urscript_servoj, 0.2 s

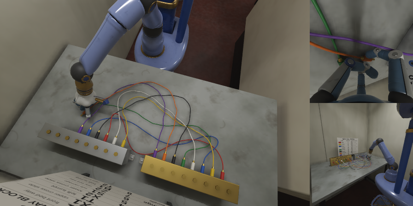R joints -14 31 -40 99 28 37 -11, 592 -169 1, 34 -16 -93, 82 -42 38, 29, tips 0 28 101, 17 10 133, -18 10 133. Torso joints 397. Base. Camera 701 199 676, -34 -9 -94, -30 96 2
servoj([-0.2440, 0.5341, -0.6993, 1.7286, 0.4888, 0.6431, -0.1879])
rq_move(202)
set_thumb([0.000, 0.028, 0.101])
set_index([0.017, 0.010, 0.133])
set_middle([-0.018, 0.010, 0.133])
set_torso([0.397])
set_base([0.000, 0.000, 0.0000])

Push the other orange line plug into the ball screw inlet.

servoj([-0.2409, 0.5378, -0.6945, 1.7326, 0.4929, 0.6347, -0.1914])
rq_move(203)
set_thumb([0.000, 0.028, 0.100])
set_index([0.017, 0.009, 0.133])
set_middle([-0.017, 0.010, 0.133])
